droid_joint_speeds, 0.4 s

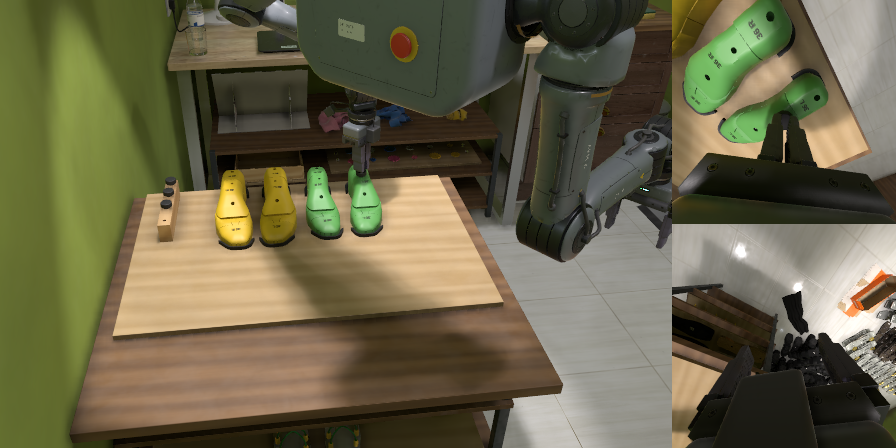R joints -1 0 4 101 1 -100 -5, 425 -277 162, 0 0 -100, 0 -100 0, 94. L joints 26 65 -64 103 -60 -29 29, 318 368 121, 0 0 -100, 100 9 0, 10. Torso joints 638. Base. Camera -768 -568 892, 61 57 -55, 68 -73 -1

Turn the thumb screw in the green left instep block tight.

[0.00, 0.00, 0.00, 0.00, 0.00, 0.00, 0.00, 0.00, -0.01, 0.00, 0.01, 0.00, 0.00, 0.00, 0.11, 0.89, 0.000, 0.000, 0.000, 0.000]
